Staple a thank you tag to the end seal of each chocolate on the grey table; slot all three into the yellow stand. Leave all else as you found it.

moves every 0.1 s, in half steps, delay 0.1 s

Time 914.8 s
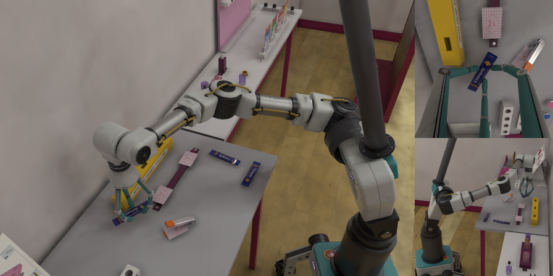C543 R434724409501600501556500417034t500480700i520514701m478516702e504665470

R545518408498510502500e501512451
R560518427498508502500e498508484
R559518452500506500500
R549516471500504500500
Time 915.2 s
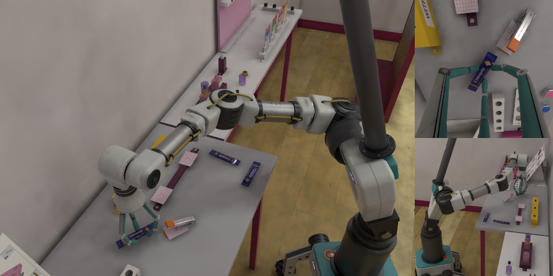C543 R441728393500600500551501414034t500480700i520514701m478516702e505667460

R532512487
R518510496
hold
hold
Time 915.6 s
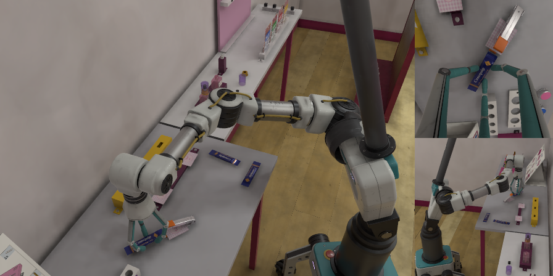C543 R446731391500600501550501414034t500480700i520514701m478516702e504667462

hold
R502498498
hold
R504500499
R507500503500502500500
R511504506
